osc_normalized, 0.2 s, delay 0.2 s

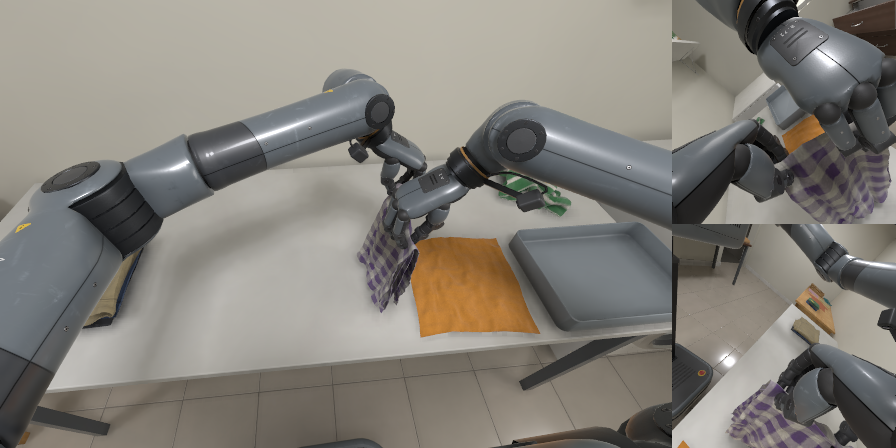R 428 -177 1089, 1 0 -100, 3 100 0, 1, tips 18 43 121, 25 60 125, 6 60 125, -13 55 121. L 544 -185 1087, 0 1 -100, 3 100 1, 1, tips 18 -42 122, 25 -59 124, 6 -59 125, -13 -53 121. Base. Head -7 49. Camera 128 -10 1488, 66 -8 -75, -12 -99 0

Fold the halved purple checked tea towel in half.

[-0.001, 0.029, -0.106, -0.024, 0.000, 0.000, 1.00, 0.000, 0.000, 0.000, 0.000, 0.000, 0.000, 0.000, 0.000, 0.000, 0.000, 0.000, 0.000, 0.006, 0.032, -0.101, -0.024, -0.012, 0.014, 1.00, 0.000, 0.000, 0.000, 0.000, 0.000, 0.000, 0.000, 0.000, 0.000, 0.000, 0.000, 0.000, 0.000, 0.000, 0.000, 0.000, 0.000]
